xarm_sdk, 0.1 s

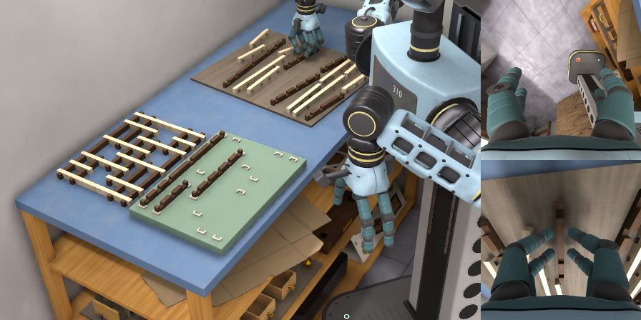R 32 -725 837, 0 0 -100, -48 88 0, 19, tips 18 -18 130, 19 18 131, -19 18 131, -19 -18 131. L 341 328 1086, 0 0 -100, 0 -100 0, 112, tips 19 65 131, 19 -65 131, -19 -65 131, -19 65 131. Base. Camera 770 1152 1911, -20 -77 -60, -95 29 -6
right.set_servo_cartesian([31.6, -724.8, 836.9, -179.9, 0.0, -151.6])
right.set_gripper_position(148)
right.move_thumb(18.3, -17.7, 130.4)
right.move_index(18.6, 17.9, 130.8)
right.move_middle(-18.6, 18.0, 130.7)
right.move_ring(-18.6, -17.6, 130.7)
left.set_servo_cartesian([340.8, 328.4, 1086.4, -180.0, 0.1, 0.0])
left.set_gripper_position(850)
left.move_thumb(18.6, 65.1, 131.1)
left.move_index(18.6, -65.0, 131.1)
left.move_middle(-18.6, -65.0, 131.1)
left.move_ring(-18.6, 65.1, 131.1)
base.move(0.0, 0.0, 0.0)

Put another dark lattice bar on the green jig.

right.set_servo_cartesian([31.7, -724.4, 825.2, -180.0, 0.0, -151.7])
right.set_gripper_position(149)
right.move_index(18.6, 18.1, 130.8)
right.move_middle(-18.6, 18.1, 130.7)
right.move_ring(-18.6, -17.7, 130.6)
left.move_index(18.6, -65.1, 131.0)
left.move_middle(-18.6, -65.1, 131.1)
left.move_ring(-18.6, 65.1, 131.0)
base.move(0.0, -0.1, 0.0)
